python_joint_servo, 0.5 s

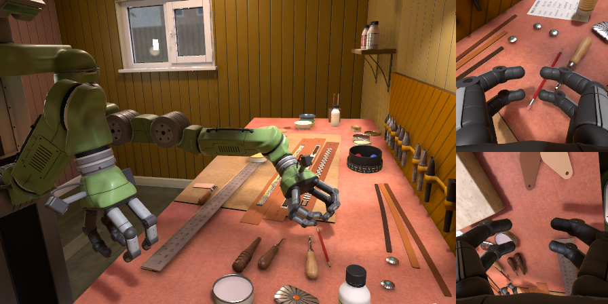R joints 9 1 94 37 110 159 -60, 561 -271 114, 26 -4 -97, -92 31 -26, 49, tips 18 -33 132, 18 32 132, -18 32 132, -18 -33 132. L joints 0 60 18 14 60 -62 43, 861 56 46, 62 -55 -56, -71 -69 -11, 19, tips 19 17 131, 18 -17 131, -18 -17 131, -18 17 131. Torso joints 553. Camera 893 -672 433, -32 90 -29, 94 33 -4
right.servo_j([0.150, 0.011, 1.644, 0.647, 1.921, 2.776, -1.046])
right.gripper.move(0.049)
right.move_thumb(0.018, -0.033, 0.132)
right.move_index(0.018, 0.032, 0.132)
right.move_middle(-0.018, 0.032, 0.132)
right.move_ring(-0.018, -0.033, 0.132)
left.servo_j([-0.005, 1.043, 0.321, 0.241, 1.049, -1.081, 0.753])
left.gripper.move(0.019)
left.move_thumb(0.019, 0.017, 0.131)
left.move_index(0.018, -0.017, 0.131)
left.move_middle(-0.018, -0.017, 0.131)
left.move_ring(-0.018, 0.017, 0.131)
torso.move(0.553)

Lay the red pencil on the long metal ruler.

right.gripper.move(0.050)
right.move_middle(-0.018, 0.033, 0.132)
left.servo_j([-0.005, 1.016, 0.286, 0.260, 1.065, -1.034, 0.708])
left.move_ring(-0.018, 0.018, 0.131)
